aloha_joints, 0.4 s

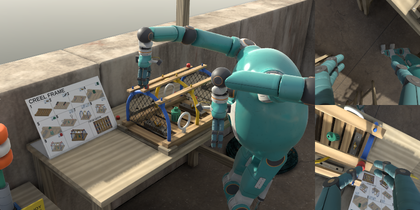R joints 116 24 -76 48 103 -100 -21, 549 7 310, 1 -1 -100, 31 95 -1, 25, tips 0 -20 143, 12 23 146, -12 23 147. L joints 85 122 -66 130 -66 88 -69, 268 413 264, 0 1 -100, -16 -99 -1, 110, tips 0 65 145, 12 -63 146, -12 -63 147. Torso joints 478. Base. Camera 491 1551 955, 0 -90 -44, -100 0 0
[1.477, 2.121, -1.144, 2.271, -1.157, 1.533, -1.201, 0.88, 0.000, 0.065, 0.145, 0.012, -0.063, 0.146, -0.012, -0.063, 0.147, 2.020, 0.410, -1.335, 0.844, 1.806, -1.739, -0.372, 0.20, 0.000, -0.020, 0.143, 0.012, 0.023, 0.146, -0.012, 0.023, 0.147, 0.478, 0.000, 0.000, 0.000]

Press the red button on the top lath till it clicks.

[1.486, 2.131, -1.135, 2.272, -1.149, 1.537, -1.204, 0.87, 0.000, 0.065, 0.146, 0.012, -0.063, 0.146, -0.012, -0.063, 0.146, 2.033, 0.414, -1.320, 0.844, 1.810, -1.751, -0.367, 0.25, 0.000, -0.027, 0.147, 0.012, 0.023, 0.146, -0.012, 0.022, 0.147, 0.476, 0.000, 0.000, 0.000]
